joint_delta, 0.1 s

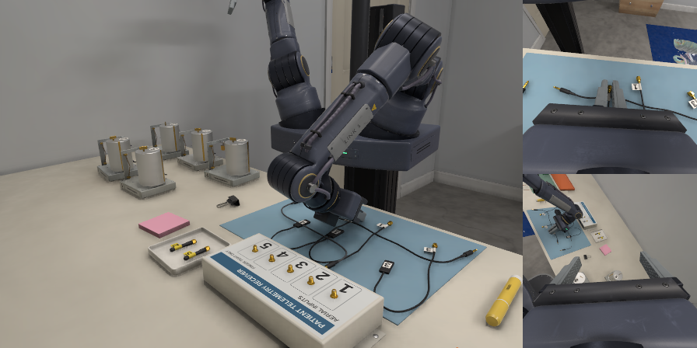R joints -20 -24 -8 107 0 52 121, 388 -205 471, 68 43 -59, 71 -58 40, 110. L joints 11 74 12 61 -32 105 10, 426 235 15, -81 12 -57, 15 99 0, 7. Torso joints 522. Camera 1085 553 346, -72 -62 -32, -65 76 -4

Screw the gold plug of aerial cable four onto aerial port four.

L500487502516500484505493
